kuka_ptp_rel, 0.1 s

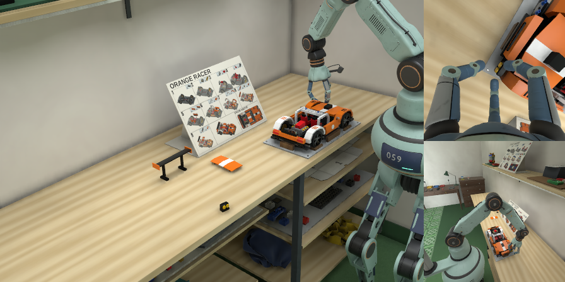R joints 104 45 102 5 48 -110, -158 -443 71, -2 22 -97, 100 2 -2, 39, tips 0 -28 147, 24 14 146, -24 14 147. Torso joints 261. Base. Camera 1649 601 928, -65 -61 -45, -67 74 -5

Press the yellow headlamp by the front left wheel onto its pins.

PTP_REL {A1 0.00, A2 0.02, A3 -0.12, A4 -0.01, A5 0.13, A6 0.01}
GRIP(66.4)
SET_thumb({thumb_x 0.0, thumb_y -12.0, thumb_z 0.0})
SET_index({index_x 11.1, index_y 7.0, index_z 0.0})
SET_middle({middle_x -10.0, middle_y 6.0, middle_z 0.0})
